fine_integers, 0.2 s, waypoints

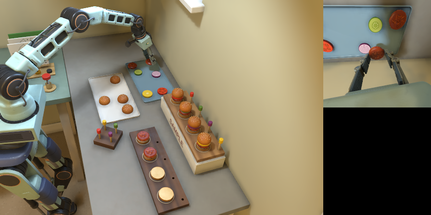R 627 483 93, 31 16 -94, -45 89 0, 52. Base. Camera 426 -918 1044, 15 71 -69, 99 -16 4
62681,48322,9299,-6399,27162,1219,5243,0,0,0

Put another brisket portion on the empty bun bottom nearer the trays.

62242,43492,11218,-6224,27261,1172,5051,-17,47,0
